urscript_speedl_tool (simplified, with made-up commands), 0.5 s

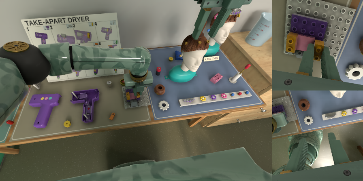R 188 195 313, 0 100 0, 99 0 17, 39. L 8 489 302, 0 100 0, 99 0 16, 15. Base. Head -9 57. Camera 546, 0 84 54, 100 0 0

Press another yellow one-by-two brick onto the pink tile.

right: speedl(in_tool([0.000, 0.000, 0.000, 0.00, 0.00, 0.00]), a=5)
right: rq_move(166)
left: speedl(in_tool([0.000, -0.001, 0.009, 0.00, -0.02, 0.00]), a=5)
left: rq_move(255)
set_base([0.000, 0.000, 0.000])
set_head([0.00, 0.00])
